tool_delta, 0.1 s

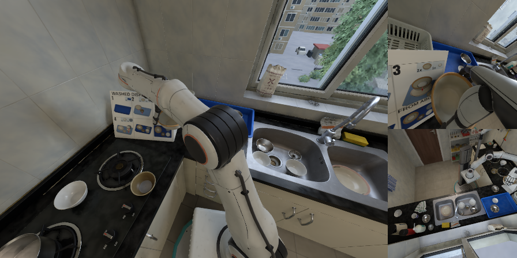R -144 472 553, -7 100 -4, 86 8 50, 136, tips 22 -5 177, 30 179 154, 5 178 155, -18 175 154, -41 170 127. Base. Camera 1480, 0 71 70, 100 0 0

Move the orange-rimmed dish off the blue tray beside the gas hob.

R504496549501500500487t500529504i499486507m500494502r500496502l501499501 B500500500
